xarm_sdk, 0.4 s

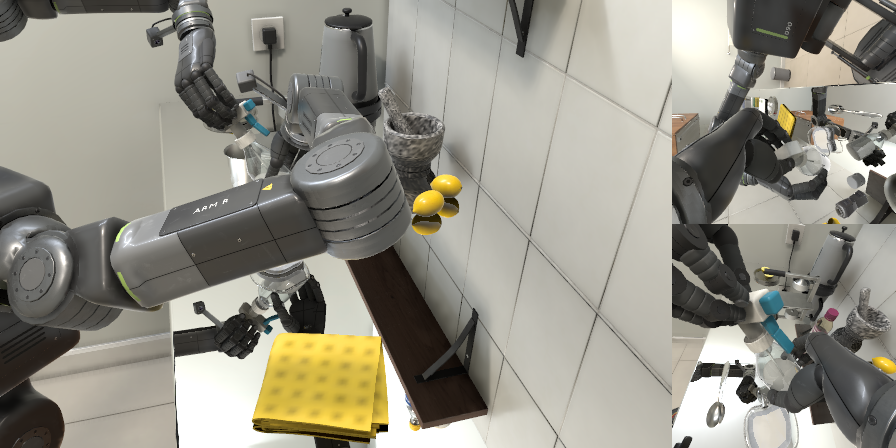R 463 -189 120, -21 34 -91, 93 37 -7, 53, tips 17 15 124, 20 82 126, 4 84 125, -12 81 122, -27 79 109. L 444 -112 219, 16 -57 -81, 98 19 7, 17, tips 12 -28 124, 22 -60 126, 4 -60 125, -13 -59 122, -28 -57 110. Camera -260 -733 622, 72 42 -55, 50 -86 0
right.set_servo_cartesian([462.6, -189.4, 120.1, -175.4, -23.4, 110.1])
right.set_gripper_position(473)
right.move_thumb(16.6, 14.6, 124.4)
right.move_index(19.8, 82.4, 125.6)
right.move_middle(3.7, 83.8, 125.3)
right.move_ring(-12.1, 81.5, 121.9)
right.move_little(-27.5, 79.1, 109.3)
left.set_servo_cartesian([443.5, -112.0, 218.7, 175.4, 35.8, 98.2])
left.set_gripper_position(150)
left.move_thumb(12.5, -28.1, 124.0)
left.move_index(21.8, -60.1, 125.5)
left.move_middle(3.7, -60.0, 125.1)
left.move_ring(-12.7, -59.3, 121.6)
left.move_little(-27.6, -57.0, 109.6)

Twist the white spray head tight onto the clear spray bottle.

right.set_servo_cartesian([462.7, -189.6, 121.0, -173.7, -23.4, 112.0])
right.set_gripper_position(344)
right.move_thumb(16.5, 54.6, 112.4)
right.move_index(19.5, 58.6, 121.5)
right.move_middle(3.8, 71.6, 123.3)
right.move_ring(-11.3, 76.3, 121.5)
right.move_little(-27.4, 78.9, 109.3)
left.set_servo_cartesian([446.0, -113.5, 218.2, 157.4, 28.6, 65.2])
left.set_gripper_position(18)
left.move_thumb(16.7, -65.9, 106.9)
left.move_index(19.6, -39.4, 116.6)
left.move_middle(4.5, -50.5, 120.8)
left.move_ring(-11.9, -53.5, 119.8)
left.move_little(-27.3, -57.5, 109.5)
